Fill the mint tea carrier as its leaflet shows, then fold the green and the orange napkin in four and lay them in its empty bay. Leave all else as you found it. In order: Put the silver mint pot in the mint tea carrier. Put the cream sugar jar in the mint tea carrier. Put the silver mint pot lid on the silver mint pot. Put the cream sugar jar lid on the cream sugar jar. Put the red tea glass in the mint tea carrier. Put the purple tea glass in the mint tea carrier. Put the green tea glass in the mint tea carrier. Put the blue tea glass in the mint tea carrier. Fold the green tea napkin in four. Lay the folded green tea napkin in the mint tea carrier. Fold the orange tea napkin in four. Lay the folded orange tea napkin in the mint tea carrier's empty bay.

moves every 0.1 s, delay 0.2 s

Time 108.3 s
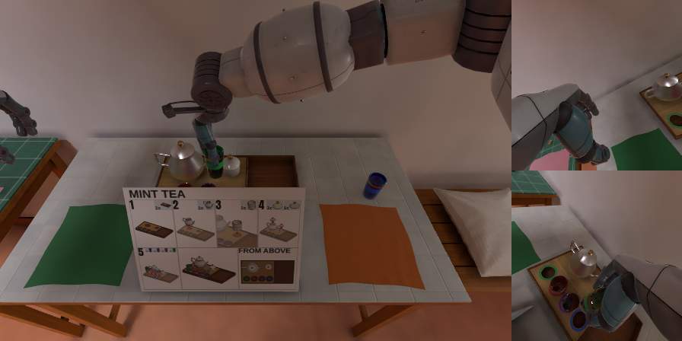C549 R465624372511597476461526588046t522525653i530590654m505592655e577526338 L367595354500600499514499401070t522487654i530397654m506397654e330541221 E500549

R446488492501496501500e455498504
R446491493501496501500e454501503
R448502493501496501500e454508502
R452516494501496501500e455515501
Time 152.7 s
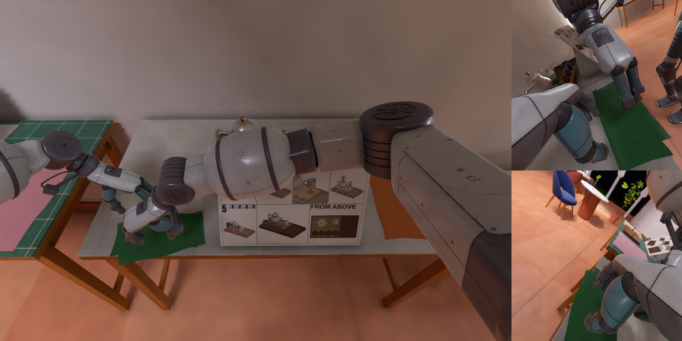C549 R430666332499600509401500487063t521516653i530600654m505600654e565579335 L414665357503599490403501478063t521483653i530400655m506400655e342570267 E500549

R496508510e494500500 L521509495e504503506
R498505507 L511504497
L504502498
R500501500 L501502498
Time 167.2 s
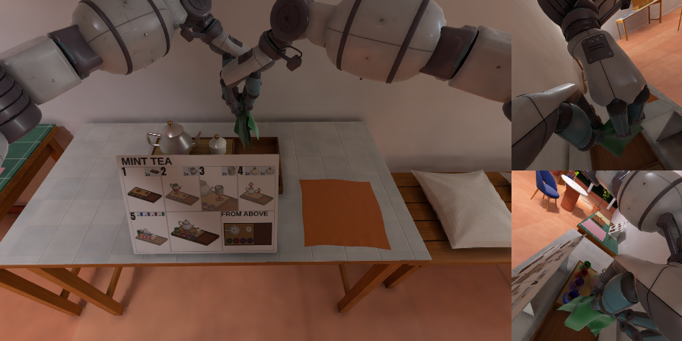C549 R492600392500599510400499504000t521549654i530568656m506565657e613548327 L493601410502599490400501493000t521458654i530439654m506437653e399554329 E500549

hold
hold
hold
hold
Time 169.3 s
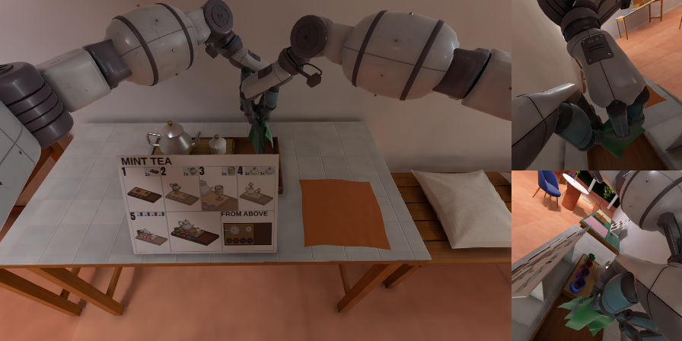C549 R508614394499599510400499504000t521549654i530568656m506565657e623556319 L508615412500599489400500493000t521458654i530439654m506437653e414561334 E500549

R542538505e517518484 L541536505501499501500e541515506
R541538505e515517484 L541536506501499501500e544515505
R538540504e512518486 L538538504501500501500e544517503
R526543502e505519492 L524540503501500501500e532518500
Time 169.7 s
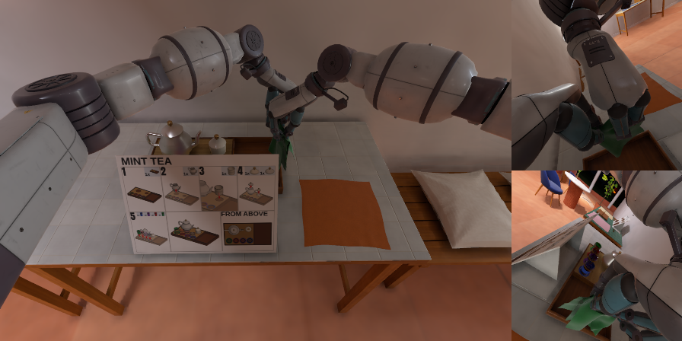C549 R523627396499599511400499504000t521548654i530568655m506565657e629562314 L524628414499599489400498493000t521458654i530439654m506437653e428566337 E500549

R510542501500499499500e497518498 L507540502e518519497
R488539500e488518505 L486537501501500501500e500518496
R471534500e481516511 L470531501501500501500e486514495
R461529499e476514514 L462526501501500502500e478511495
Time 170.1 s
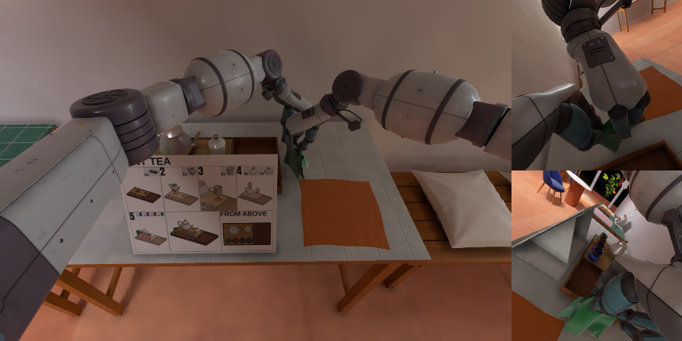C549 R534647398499599510400499503000t521548654i530568655m506565657e629572311 L534647415497599489400496493000t521458654i530439654m506437653e441575336 E500549

R460525499e475513514 L460524500501500502500e477509494
R462523498500500501500e476513512 L462521499500500502500e478508495
R464520498 L464517500500500502500e479506495
R464519498500501502500 L464517500500500503500e481506495
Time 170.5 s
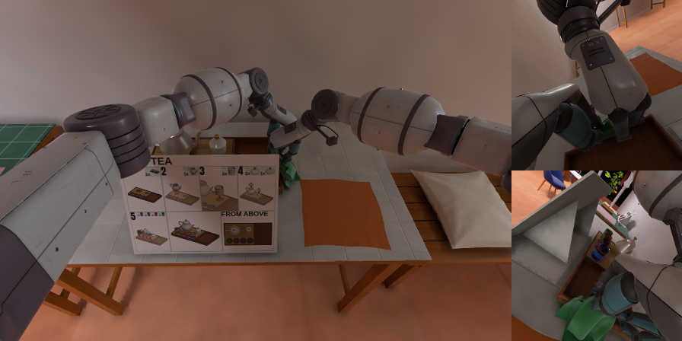C549 R520658398499599510400499503000t521548654i530568655m506565657e619577317 L520659415494599490400494493000t522458654i530439654m506437653e433580334 E500549

R463518498 L463516500e481506495
R463517499501500502500 L463515500500500502500e482505495
R463517499501500502500 L464514500500500502500e483504496
R468516498500500502500 L469513500500500502500e486504496
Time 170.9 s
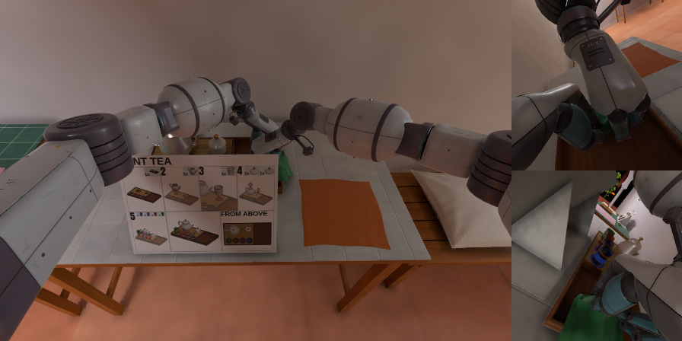C549 R504666398497599510400497504000t521548654i530568655m506565657e609582321 L504666415491599490401491493000t522458654i530439654m506437653e424582331 E500549

R475513498t502519494 L475511500499500501500e490503497
R486507499500500501500t501513496i500492497m500496496 L485505500t501488497i499503499m500499500e494501499
Rt501500498i500502498m500506498 Lt500497499i500492501m500491501e498500500
Rt500492499i500508499m500512500 L499498500500501501500t500503500i500485501m500487501
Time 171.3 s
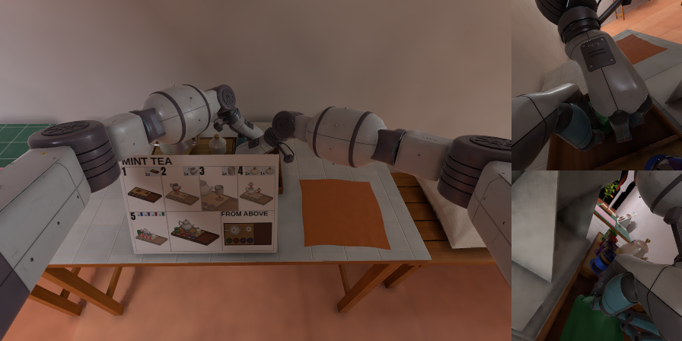C549 R493671397495599510400494503000t521548654i530568655m506565657e602586323 L493672415490599489401489492000t522458654i530439654m506437653e420584330 E500549

Rt500490499i500509499m500511499 Lt500505500i500485500m500488501
Rt500490500 L500500500i500493497
Rt500496500i500503500m500502499 Lt500502500i500495499
L500500500
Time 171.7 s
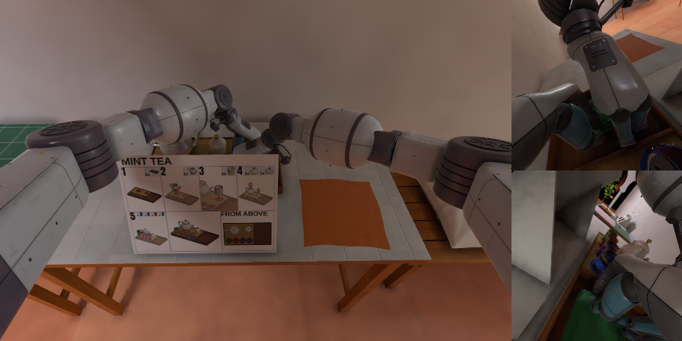C549 R492672397494599510400494503015t521541653i530576654m506576655e601587323 L492671415489599489401488493015t521460653i530426655m506424654e420584330 E500549

R499499500t500498500i500501500m500502500 Lt500501500i500497501m500499500
R499498500i500502500 L500499500t500502500i500497500m500498500
R499498500 L499498500
R498496500 L498495500
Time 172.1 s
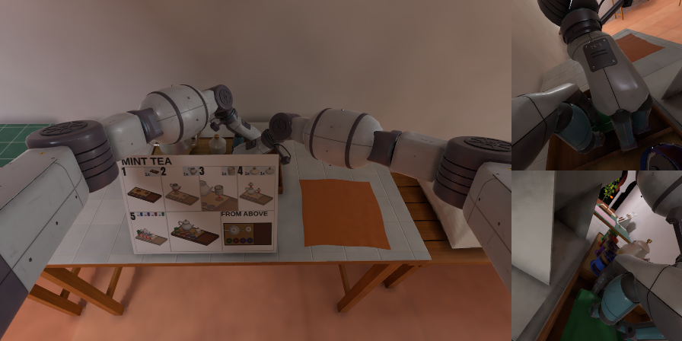C549 R492672397494599510400494503020t521538653i530578654m506578655e601586323 L492671415489599489401488493018t522461653i530423655m506423655e420584330 E500549

R497493500 L498493500
R497488500 L497489500
R497484500t500498500i500501500m500501500 L496485500t500502500i500498500m500498500
R497479500 L496479500
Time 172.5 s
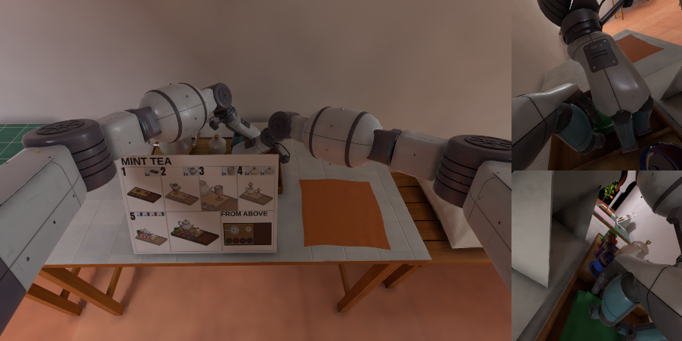C549 R491669397494599510400494503022t521537653i530579654m506579655e602585324 L491669415489599489401488493022t521463653i530421654m506421655e418582330 E500549

R497477500m500501500 L498476499
R499482500 L500481500
R500490500 L499491500
L500499500
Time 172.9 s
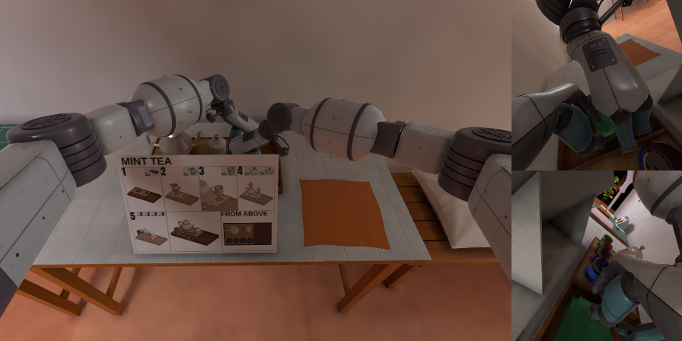C549 R490660397494599510400494503025t521535653i530580654m506580655e603581325 L490660415489599490401488493025t521465653i530419654m505419655e415578330 E500549

hold
hold
hold
R513496499500501500500e512494497 L503491500500499500500
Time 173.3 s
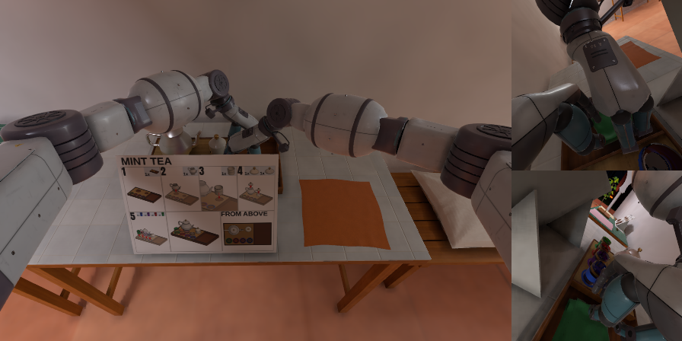C549 R490659397494599510400494503025t521535653i530580654m506580655e603581324 L490659415489599489401488493025t521465653i530419654m505419655e414578330 E500549

R529492499500503500500e524490491 L507482501e498488503
R544487498500504500500e535489485 L510476502
R551487496499504501500e539490480 L512477501500499500500
R555488494499505501500e541490477 L513481498
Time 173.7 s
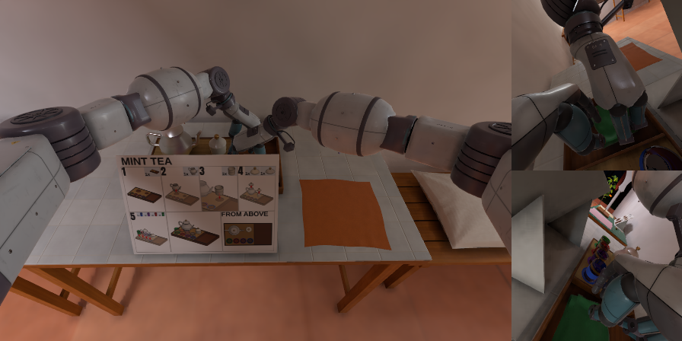C549 R498657397495599511400494506025t521535653i530580654m506581655e613577321 L492654415489599490401488492025t521465653i530419654m505419655e414574331 E500549

R554488494499505500500t500498500i500503500m500503500e540490475 L514480499500498500500t500502500i500498500m500498500
R552489492499506500500t500495500i500506500m500506500e538489474 L518482497501495500500t500505500i500495500m500495500
R549494489499509500500t500491500i500509500m500509500 L522488494501491500500t500508500i500492500m500492500
R545496487498514500500t500489500i500510500m500510500 L531491490502486499500t500510500i500490500m500490500
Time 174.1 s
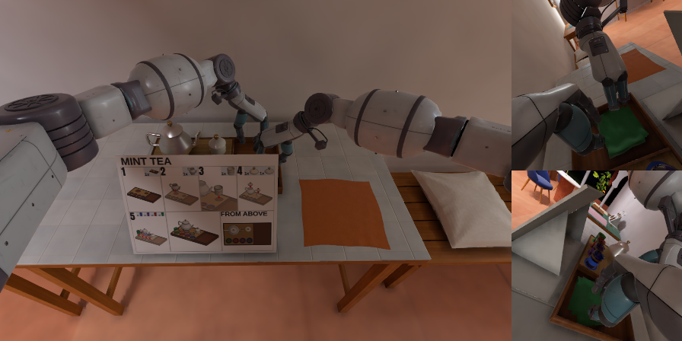C549 R520651395495599511401493513028t521534653i530582654m506582655e629573311 L498645415489599489401488489027t521466653i530418654m505418655e414570332 E500549

R542496487498517500500i500508500 L539492487502483499500t500509500i500492500m500492500
R540498485498518500500m500504500e532485471 L544495483502482499500e500490502
R539500483498519500500e530485470 L544497482503481499500e503487504
R539501482498519500500e529487468 L542498481503481499500e505487504
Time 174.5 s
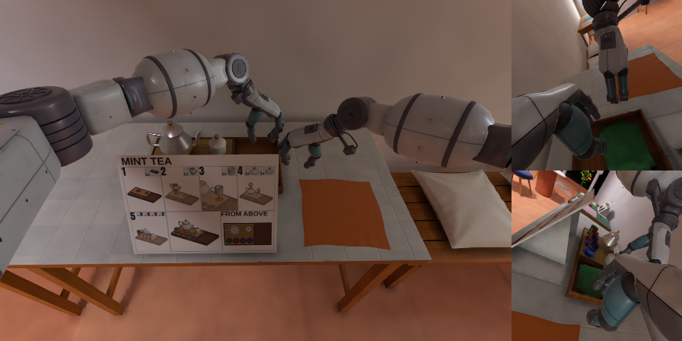C549 R539650389496600509406493534049t521523653i530593654m506593655e644568298 L512642411491599489406488469049t521476653i530407654m505407655e414567333 E500549

R539502481499519500500e527490467 L539500478503481499500
R539502481499519500500e525492466 L535503474503482499500
R539501481498519500500e523493465 L531505472503482499500
R539501481498519500500e520494465 L527506469503481499500
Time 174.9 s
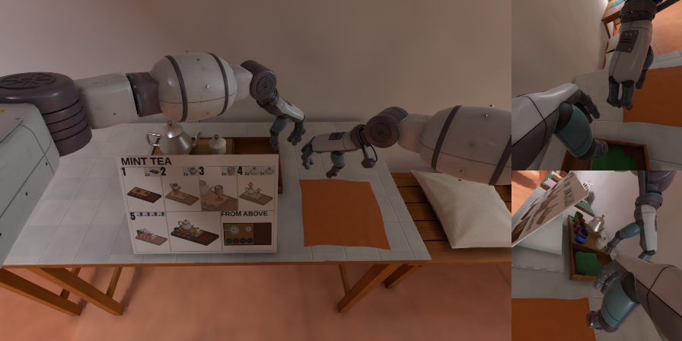C549 R556650381498600508420494559051t521522653i530594654m506593655e656563284 L529641402495599491418491443051t521478653i530407654m505406655e416562334 E500549

R539503480498519500500e519495465 L524509466502481500500
R539503480498519500500 L520511463502481500500
R539502482498519500500 L517512462502481500500
R537502483499519500500 L516513462503482500500
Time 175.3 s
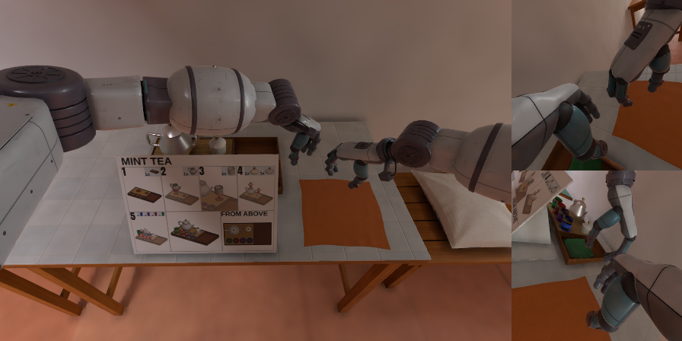C549 R573651373499600505439496579051t521522653i530594654m506593655e664561269 L541644389497600494437493423051t521478653i530407654m505406655e419564335 E500549

R535505483499519500500 L515515462503482500500
R532510484498519500500 L513519466502481500500e519524498
R527516486498519500500 L511524472502482500500e522524497
R523528489498518499500 L509536478502485501500e522529495
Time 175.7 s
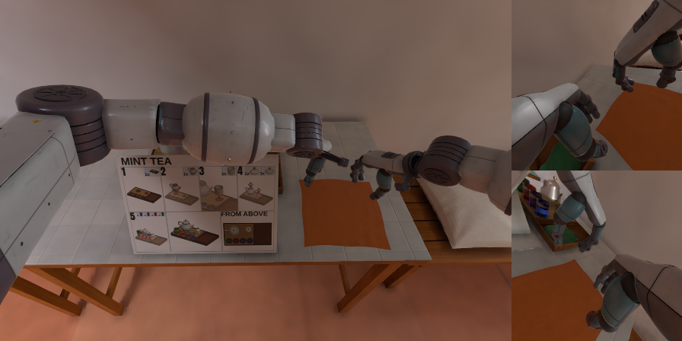C549 R588653366500600503464497593051t521522653i530594654m506593655e669559257 L547650373500600497460497408051t521478653i530407654m505406655e425573334 E500549

R519538491499515499500 L507545483501488501500e520533493
R512537495499511499500 L504541491500492501500e515528493
R505527499500508500500 L501527498501495500500e509517494
R500514500 L499514500
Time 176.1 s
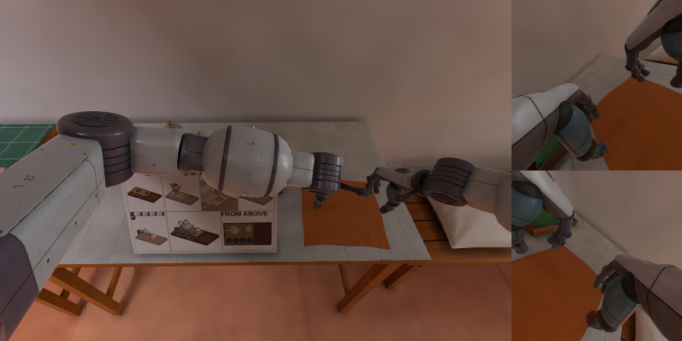C549 R598665361500600500488500599051t521522653i530594654m506593655e669563255 L551665365500600499480499402051t521478653i530407654m505406655e433586332 E500549

R499507498
L500502499
R500501500
L500501500
